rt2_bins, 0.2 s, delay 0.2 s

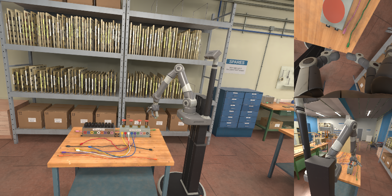R 382 -237 221, 0 -13 -99, 29 -95 13, 16, tips 0 -21 158, 30 124 157, 0 19 160, -30 124 158. Base. Camera 830 1587 925, -18 -95 -24, -98 16 8

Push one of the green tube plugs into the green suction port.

0 118 107 100 133 130 104 228 128 128 128 128 128 128 128 128 128 128 128 128 128 128 128
